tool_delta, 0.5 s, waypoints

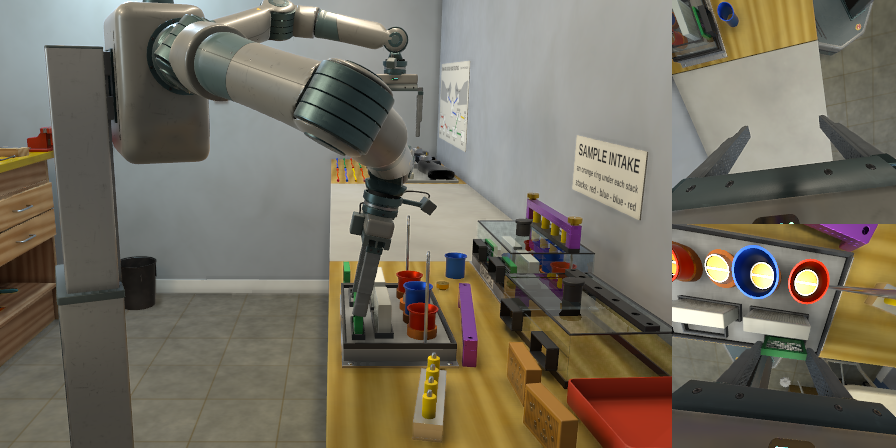R 44 397 1116, -20 98 0, 0 0 -100, 79. L 168 156 1890, 0 100 0, -100 0 6, 128. Base. Camera 483, 0 22 98, 100 0 0

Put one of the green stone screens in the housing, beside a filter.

R502500506499501500493 L500500500500500500500 B500500500
